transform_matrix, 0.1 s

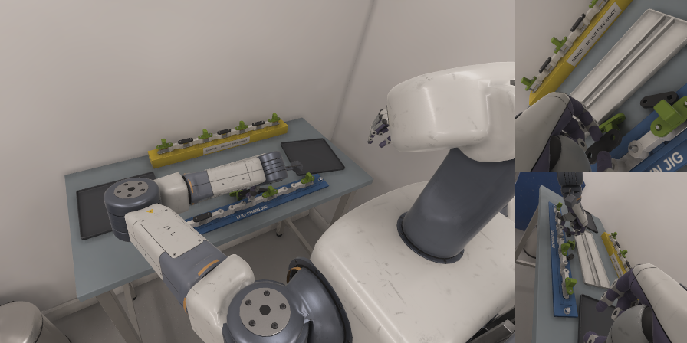R 418 -410 201, 13 22 -97, 48 84 26, 15, tips 15 26 124, 15 67 125, 6 44 74, -10 40 66, -21 39 59. L 514 5 53, 2 14 -99, -100 6 -1, 6, tips 18 -32 107, 18 -60 108, 7 -45 63, -10 -43 56, -22 -42 51. Base. Camera -21 321 712, 62 -41 -67, -49 -87 8
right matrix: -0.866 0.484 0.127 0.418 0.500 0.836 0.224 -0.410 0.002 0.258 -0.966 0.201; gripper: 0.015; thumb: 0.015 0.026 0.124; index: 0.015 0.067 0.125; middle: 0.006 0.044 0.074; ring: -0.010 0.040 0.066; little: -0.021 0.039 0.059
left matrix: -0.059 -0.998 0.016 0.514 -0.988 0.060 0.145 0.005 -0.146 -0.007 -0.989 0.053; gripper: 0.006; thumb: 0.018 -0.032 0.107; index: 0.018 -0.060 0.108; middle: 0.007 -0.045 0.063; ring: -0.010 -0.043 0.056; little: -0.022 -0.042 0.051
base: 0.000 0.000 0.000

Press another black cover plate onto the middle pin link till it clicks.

right matrix: -0.866 0.484 0.128 0.419 0.500 0.836 0.225 -0.410 0.002 0.258 -0.966 0.201; gripper: 0.014; thumb: 0.015 0.025 0.124; middle: 0.006 0.044 0.075
left matrix: -0.025 -1.000 0.009 0.502 -0.988 0.026 0.154 0.000 -0.154 -0.005 -0.988 0.044; gripper: 0.000; thumb: 0.017 -0.037 0.104; index: 0.019 -0.052 0.104; ring: -0.011 -0.043 0.055
